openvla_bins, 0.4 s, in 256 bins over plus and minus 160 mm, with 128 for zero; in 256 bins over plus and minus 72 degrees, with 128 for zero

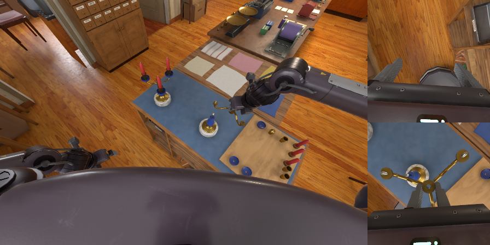R 237 -65 617, -7 14 99, 99 -8 9, 26. L -377 173 610, -16 23 96, 86 -44 25, 110. Base. Camera 1540, 0 -48 -88

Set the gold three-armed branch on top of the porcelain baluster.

77 120 148 131 113 97 46 127 128 128 128 128 128 255 128 128 128
